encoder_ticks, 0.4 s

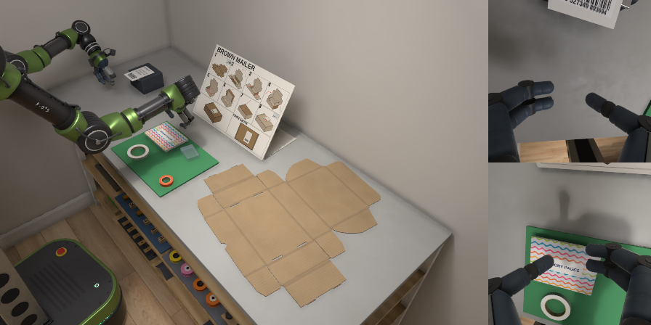R joints 10 25 73 51 -98 77, 648 -210 882, 19 17 -97, 11 -98 -16, 40, tips 0 -29 129, 12 28 131, -12 28 131. L joints 11 30 64 52 -101 81, 647 212 878, 6 -21 -98, -6 -98 21, 39, tips 0 29 129, 12 -28 131, -12 -28 131. Torso joints 661. Base. Camera -172 -1209 1839, 57 46 -68, 64 -77 0
2166,2334,2875,2626,930,2928,40,0,-29,129,12,28,131,-12,28,131,2173,2393,2771,2641,901,2972,39,0,29,129,12,-28,131,-12,-28,131,661,0,0,2048

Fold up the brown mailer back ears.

2153,2393,2762,2674,920,3042,40,0,-29,130,12,28,131,-12,28,131,2176,2406,2739,2670,904,3016,39,0,29,129,12,-28,130,-12,-28,130,661,0,0,2048
